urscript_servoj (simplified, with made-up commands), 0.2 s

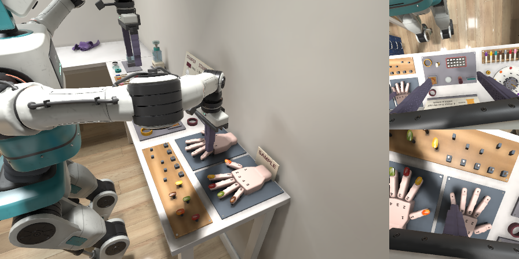R joints 100 36 -113 82 -80 74 -140, 533 -226 41, 1 0 -100, -5 100 0, 0. L joints 126 42 -100 105 -61 97 -118, 400 179 270, 0 0 -100, 0 100 0, 128. Torso joints 324. Base. Camera 215 -725 556, 37 72 -59, 89 -46 0
right: servoj([1.7386, 0.6328, -1.9778, 1.4376, -1.3916, 1.2831, -2.4426])
right: rq_move(255)
left: servoj([2.1947, 0.7321, -1.7501, 1.8337, -1.0639, 1.6891, -2.0511])
left: rq_move(0)
set_torso([0.324])
set_base([0.000, 0.000, 0.0000])

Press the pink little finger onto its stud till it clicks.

right: servoj([1.7504, 0.6341, -1.9742, 1.4469, -1.3884, 1.2997, -2.4355])
right: rq_move(207)
left: servoj([2.1978, 0.7324, -1.7482, 1.8330, -1.0612, 1.6920, -2.0506])
set_torso([0.323])
set_base([0.000, 0.000, 0.0002])
